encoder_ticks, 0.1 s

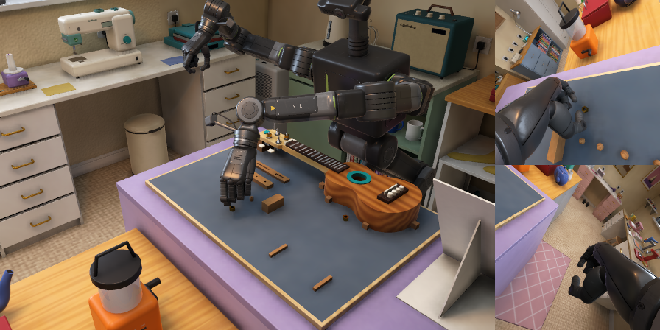R joints 121 82 -72 114 -92 92 -148, 424 -386 179, 0 0 -100, 100 0 0, 10, tips 18 29 107, 18 65 107, 6 44 74, -10 40 66, -22 39 59. L joints 118 16 -111 63 76 -75 81, 692 143 45, 0 0 -100, -85 -52 0, 10, tips 18 -29 106, 18 -65 108, 7 -43 74, -10 -40 66, -21 -39 60. Torso joints 166. Base. Camera 1245 870 686, -55 -66 -51, -77 64 -1
3421,2976,1227,3350,1007,3097,367,10,18,29,107,18,65,107,6,44,74,-10,40,66,-22,39,59,3389,2228,780,2763,2915,1191,2967,10,18,-29,106,18,-65,108,7,-43,74,-10,-40,66,-21,-39,60,166,0,0,2048

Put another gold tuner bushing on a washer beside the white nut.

3421,2976,1227,3350,1007,3097,367,11,18,29,106,17,65,107,6,44,73,-10,40,66,-21,39,59,3381,2224,778,2757,2907,1196,2974,10,17,-29,106,18,-65,108,7,-44,73,-10,-40,66,-21,-39,60,166,0,0,2048
